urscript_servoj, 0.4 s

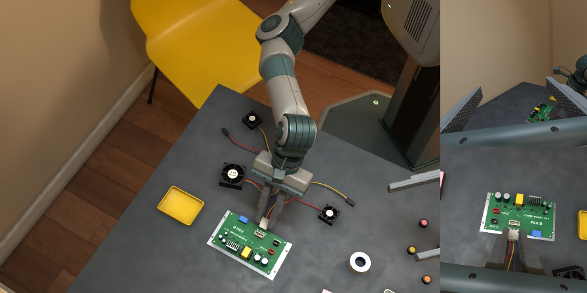R joints 73 -20 -69 63 -134 83 37, 653 323 57, 37 29 -89, 62 -79 0, 20. L joints -33 51 68 139 -103 46 10, 456 516 306, 99 -16 -7, -15 -99 4, 128. Torso joints 623. Camera 883 756 1248, -15 -48 -86, -93 36 -4
servoj([1.2709, -0.3441, -1.2029, 1.1050, -2.3456, 1.4495, 0.6404]) # right
rq_move(214) # right
servoj([-0.5816, 0.8930, 1.1900, 2.4284, -1.7963, 0.7953, 0.1687]) # left
rq_move(0) # left
set_torso([0.623])

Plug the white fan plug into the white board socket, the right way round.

servoj([1.2978, -0.3543, -1.2499, 1.0529, -2.3056, 1.3970, 0.6470]) # right
rq_move(218) # right
servoj([-0.5819, 0.8921, 1.1891, 2.4282, -1.7964, 0.7946, 0.1675]) # left
